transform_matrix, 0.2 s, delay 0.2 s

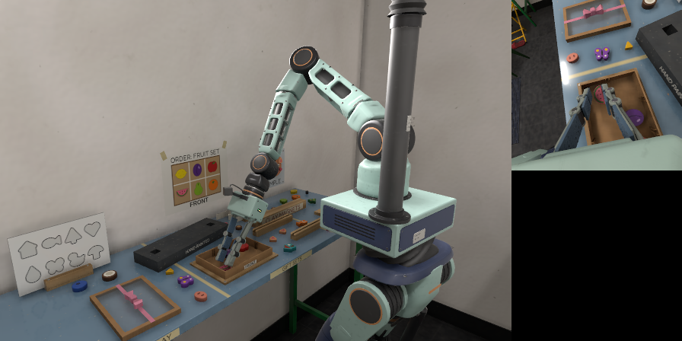R 281 344 848, -8 56 -82, 99 15 1, 25. Base. Camera -496 819 1333, 77 -58 -25, -60 -80 -1
matrix: -0.125 0.989 -0.079 0.281 0.814 0.148 0.561 0.344 0.567 0.006 -0.824 0.848; gripper: 0.025
base: 0.000 0.000 0.000

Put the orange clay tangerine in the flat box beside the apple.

matrix: -0.060 0.997 -0.038 0.322 0.843 0.071 0.534 0.310 0.535 -0.001 -0.845 0.890; gripper: 0.053
